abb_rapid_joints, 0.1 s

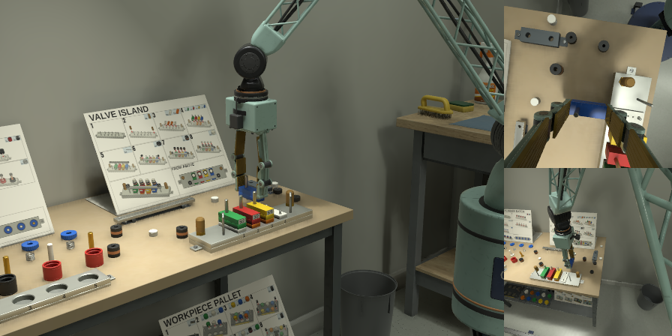R joints 81 30 110 -1 39 135, 140 -700 78, -1 -2 -100, 58 82 -2, 75. Torso joints 21. Base. Camera 1758 -305 621, -93 -23 -28, -23 97 -2
MoveAbsJ [80.8,30.3,109.7,-0.9,39.1,135.1], vmax, fine, tool0;
g_MoveTo 74.7;
Set_torso [21.2];
Set_base [0.0,0.0,0.0];

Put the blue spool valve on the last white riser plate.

MoveAbsJ [77.3,26.8,112.1,-0.4,41.1,138.5], vmax, fine, tool0;
g_MoveTo 65.2;
